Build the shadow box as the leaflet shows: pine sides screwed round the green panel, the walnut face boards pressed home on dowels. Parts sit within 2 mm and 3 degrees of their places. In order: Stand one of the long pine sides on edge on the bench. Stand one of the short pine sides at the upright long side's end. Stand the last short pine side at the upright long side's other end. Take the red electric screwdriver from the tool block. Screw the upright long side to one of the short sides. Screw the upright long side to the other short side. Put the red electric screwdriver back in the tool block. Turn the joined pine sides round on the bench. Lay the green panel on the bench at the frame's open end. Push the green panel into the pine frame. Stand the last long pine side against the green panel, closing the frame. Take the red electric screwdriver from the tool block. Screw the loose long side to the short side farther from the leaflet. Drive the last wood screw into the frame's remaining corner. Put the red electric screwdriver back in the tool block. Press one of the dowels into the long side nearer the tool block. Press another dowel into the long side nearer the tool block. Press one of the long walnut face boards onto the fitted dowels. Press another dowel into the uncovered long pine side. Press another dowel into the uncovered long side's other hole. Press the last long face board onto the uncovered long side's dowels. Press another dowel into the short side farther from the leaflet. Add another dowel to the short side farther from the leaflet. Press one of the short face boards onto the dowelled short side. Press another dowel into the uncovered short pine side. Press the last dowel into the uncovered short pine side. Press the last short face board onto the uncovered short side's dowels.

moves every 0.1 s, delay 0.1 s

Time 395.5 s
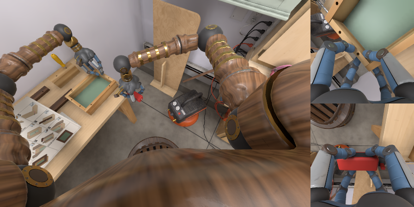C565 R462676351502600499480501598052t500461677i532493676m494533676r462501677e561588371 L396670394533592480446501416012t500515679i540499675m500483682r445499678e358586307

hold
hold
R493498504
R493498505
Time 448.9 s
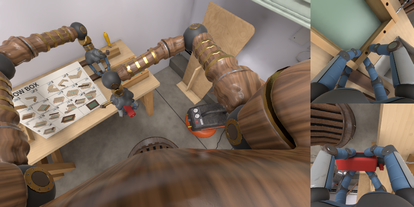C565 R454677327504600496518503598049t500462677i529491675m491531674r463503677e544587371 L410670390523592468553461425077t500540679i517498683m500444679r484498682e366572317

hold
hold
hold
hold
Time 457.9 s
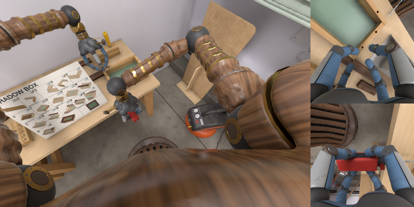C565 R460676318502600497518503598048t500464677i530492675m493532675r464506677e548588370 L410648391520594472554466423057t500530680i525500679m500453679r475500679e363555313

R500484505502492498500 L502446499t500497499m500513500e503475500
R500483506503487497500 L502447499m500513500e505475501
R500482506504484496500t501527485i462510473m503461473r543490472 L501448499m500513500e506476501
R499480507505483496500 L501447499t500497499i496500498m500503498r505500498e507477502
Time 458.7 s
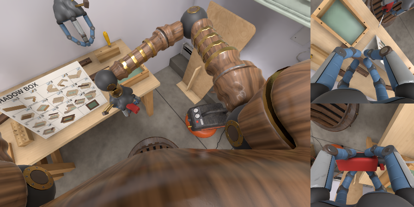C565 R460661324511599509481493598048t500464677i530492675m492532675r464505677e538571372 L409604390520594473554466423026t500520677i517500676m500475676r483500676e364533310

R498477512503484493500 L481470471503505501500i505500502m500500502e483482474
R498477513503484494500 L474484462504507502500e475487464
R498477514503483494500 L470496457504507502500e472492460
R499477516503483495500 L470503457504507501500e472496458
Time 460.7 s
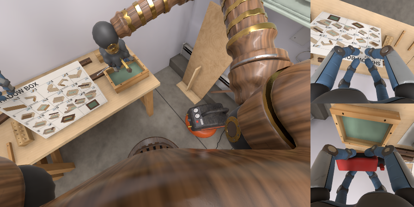C565 R446624383482583552402481496048t500464677i530492675m492532674r464505677e556533371 L347601309500600500510500401028t500523679i523500678m500476679r476500679e335529205

R484485533510485497500e498493498
R482484531510485497500e495493498
R479483530511485497500e492494498
R479483529512486497500e489494498
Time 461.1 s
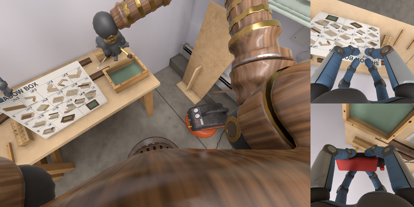C565 R438617398473576559405489471048t500464677i530492675m492532674r464505677e554529369 L346601309500600500510500401028t500523679i523500678m500476679r476500679e335529204

R479484528512487497500e490497499 L501499498
R478484527512487496500e488497499
R478487526512487496500e487499499
R477488524512487496500e486500499
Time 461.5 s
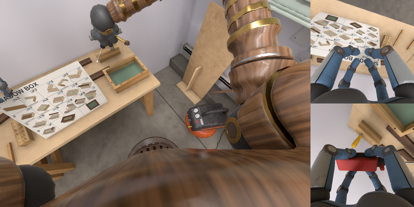C565 R427611412465567565413502451048t500464677i530492675m492532674r464505677e550527369 L346601309500600500511500401028t500523679i523500678m500476679r476500679e335529205

R478490523512487496500e486501499
R478492521513487497500e486504500
R480496520514488497500
R480498518514489497500
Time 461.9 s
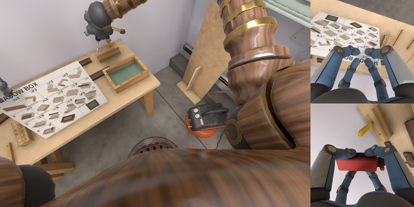C565 R418608422457559569423516438048t500464677i530492675m492532674r464505677e546527368 L346601308500600500511500401028t500523679i523500678m500476679r476500679e335529205

R482501517515490498500
R483504516516492499500
R484508513517494500500
R484510512518496502500e483535505
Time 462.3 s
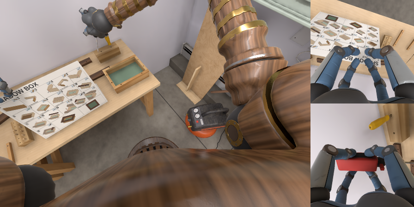C565 R408608431448543574435537433048t500464677i530492675m491532674r464505677e539536370 L346601308500600500511500401028t500523679i523500678m500476679r476500679e335529204

R486514511518498502500e481539504
R487515509519498502500t501527486i462510473r544489472e479540502
R488517508519499502500e476539499
R489517507518499501500
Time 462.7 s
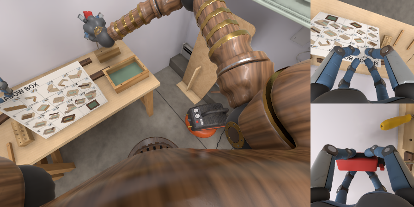C565 R402614437445521581438554443048t500464677i529492675m491532674r464505677e531552371 L347601308500600500511500401028t500523679i523500678m500476679r476500679e335529204

R490517506517500500500
R491517506515500501500t501527486m504461472
R492516504512500501500t501527486
R493514504508500500500t501527486
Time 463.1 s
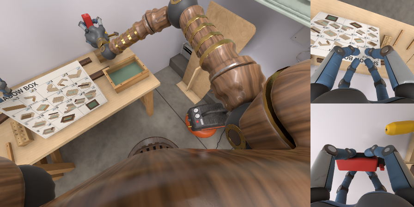C565 R397621441444501583438566457048t500464677i529492675m491531674r464505677e523565369 L347601308500600500511500401028t500523679i523500678m500476679r476500679e335528204

R495513504t501527486
R496510503501500501500t501527486
R498505502t501527486e495516497
Rt501527486e497510498
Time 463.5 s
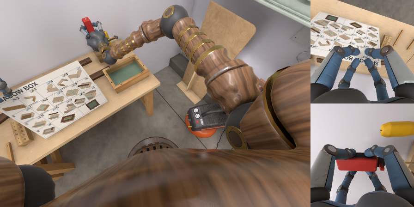C565 R394626443444496583438568461048t500464677i529492675m491531674r464505677e520572368 L347601308500600500511500401028t500523679i523500678m500476679r476500679e335528204

Rt501527486
Rt501526487
Rt501526487
Rt501527486
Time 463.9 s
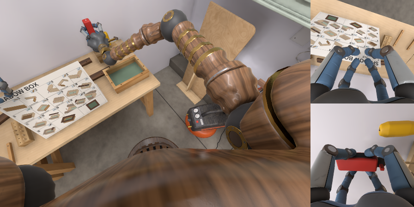C565 R394627443444497583438568461048t500463677i529492675m491531674r464504677e520573368 L347601308500600500511500401028t500523679i523500678m500476679r476500679e335529204

R502497499t501527486
R502496499t501527486
Rt501527486
Rt501527486
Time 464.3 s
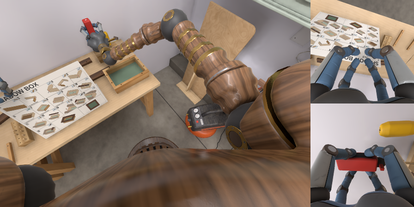C565 R394627443444497583438568461048t500463677i529492675m491531674r464504677e520572368 L347601308500600500511500401028t500523679i523500678m500476679r476500679e335529204

Rt501527486
Rt501527486
Rt501527486
R502499499501499500500t501527486
R502501499502498500500t501527486
R502502500503498500500t501527486
R502503499t501527486
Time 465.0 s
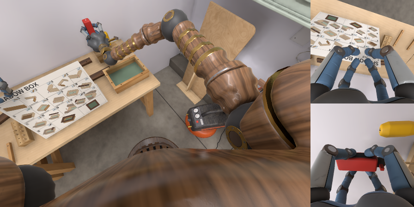C565 R394627443443496582439569461048t500463677i529492675m491531674r464504677e521573368 L347601308500600500511500401028t500523679i523500678m500476679r476500679e335529204

R501505499501499500500t501527486i462509473
R501507498501499500500t501527486
R501507499t501527486e498512497
R501510499t501527486e500520497
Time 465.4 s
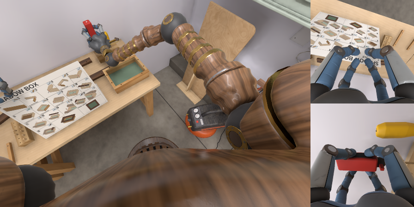C565 R394631443442494581440570462048t500463677i529492675m491531674r464504677e520577367 L347601308500600500511500401028t500523679i523500678m500476679r476500679e335529204

R502515499t501527487e500524496
R502521499t501527487
R502521500t501527486
R502520498t501527486
